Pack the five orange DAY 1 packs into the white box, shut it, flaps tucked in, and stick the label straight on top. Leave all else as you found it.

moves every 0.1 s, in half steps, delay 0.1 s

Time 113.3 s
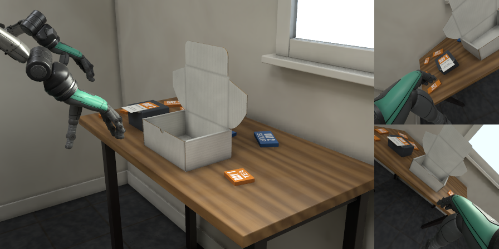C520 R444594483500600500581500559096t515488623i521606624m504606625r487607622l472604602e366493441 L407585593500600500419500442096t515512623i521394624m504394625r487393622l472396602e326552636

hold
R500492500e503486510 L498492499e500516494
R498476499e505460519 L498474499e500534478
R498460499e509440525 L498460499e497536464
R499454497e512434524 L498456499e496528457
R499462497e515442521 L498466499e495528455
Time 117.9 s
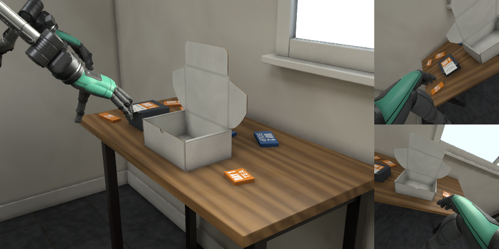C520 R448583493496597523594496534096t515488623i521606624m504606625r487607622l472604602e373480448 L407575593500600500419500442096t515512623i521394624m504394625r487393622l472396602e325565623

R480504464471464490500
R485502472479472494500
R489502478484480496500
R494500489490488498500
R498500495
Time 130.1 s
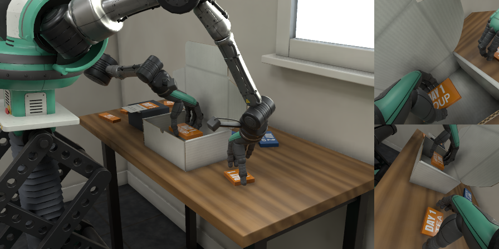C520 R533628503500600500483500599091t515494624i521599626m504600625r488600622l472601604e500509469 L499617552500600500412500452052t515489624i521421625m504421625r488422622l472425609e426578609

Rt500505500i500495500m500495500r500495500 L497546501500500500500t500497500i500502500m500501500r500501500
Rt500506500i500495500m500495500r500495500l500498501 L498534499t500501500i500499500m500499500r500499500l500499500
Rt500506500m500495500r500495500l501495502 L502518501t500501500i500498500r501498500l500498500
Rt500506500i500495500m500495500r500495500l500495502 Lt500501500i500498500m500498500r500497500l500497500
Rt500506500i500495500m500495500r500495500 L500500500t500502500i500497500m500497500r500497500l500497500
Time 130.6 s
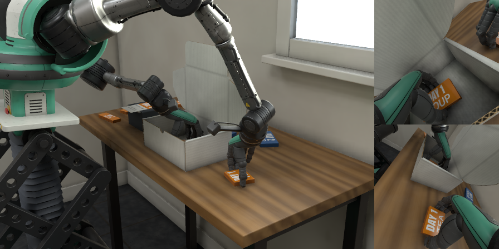C520 R533629503500600500483500599073t515503624i521591625m504592625r488592622l472595607e500509470 L499629552500600500412500452056t515491625i521420625m504420625r487421622l472424609e423582608

Rt500505500i500495500m500495500r500495500l500495501 Lt500505500i500494500m500492500r500493500l500493500
Rt500501500i500495500m500495500r500499500l500495500 Lt500510500i500489500m500485500r500488500l501486499
Ri500499500m499500500l500496500 Lt500508500i500489500m500483499r500488500l501486498
Rt500506500i500499500l499499499 Lm500486499
Rt500512500i500497500m500499500r500499500l499501498 Lm500495500
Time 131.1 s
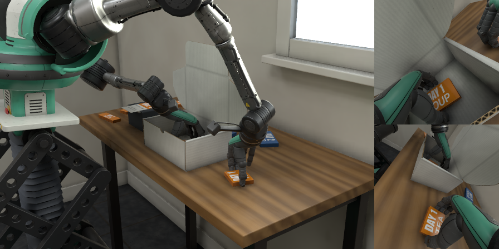C520 R533629503500600500483500599066t516505624i521585625m504587625r488589622l473583611e500509470 L499629552500600500412500452077t515500625i521409626m504407625r487409622l473410609e423582607

Rt500514500i500495500m501497500 Lm500502501
Ri500494500r500498500 Lm500505501
Ri500493500m500495500l500501499
Lm500503500
Lm500503500
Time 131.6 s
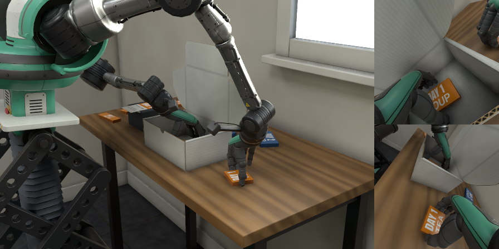C520 R533629503500600500483500599063t516508625i521586625m504588626r487589622l473584609e500509470 L499629552500600500412500452080t515501625i521406625m504405626r487406622l473407607e423582608

Ri500493500
R500496500 L500496500
R497478501 L498474499
R494456504 L495448502
R481434512502498501500 L483428513500496500500m500499500
R464424524502494501500 L469420527500490500500t500502500i500498500m500497500r500498500l500498499
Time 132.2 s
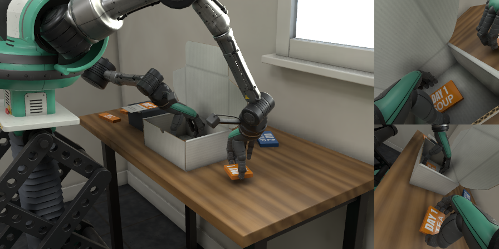C520 R532623504500600500483500599063t516508625i521586625m504587626r487589622l473583609e499505470 L498622552500600500412500452079t515501625i521406625m504407626r487406622l473407607e424581608

R453424537500492500500 L456424548500484500500e491488539
R448428547500490500500 L447436566501478498500i500498500e479492550
R446438559500490500500 L441448579501474498500l500499500e466498554
R447448568499490502500 L438460587500474500500e458502553
R446464576499490502500e481472519 L439470591499474502500e454494560
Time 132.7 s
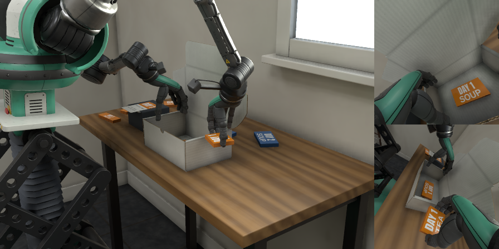C520 R519605516501600501475500597063t516508625i521586625m504587626r487589622l473583609e489488473 L485604568502600500422502437084t515503625i521404625m504404626r487404622l473404606e420579619

R446476583501488503500 L442478594500472500500l499498499e460464579
R446488587502488501500e502494520 L453484600500472500500e457454580
R448496588500490500500e510504520 L467492607501472503500e447466566
R450500589500490500500e515512518 L490498609499472502500l500501500e449478548
R452502585500490500500e519518517 L513500610499474502500l500500501
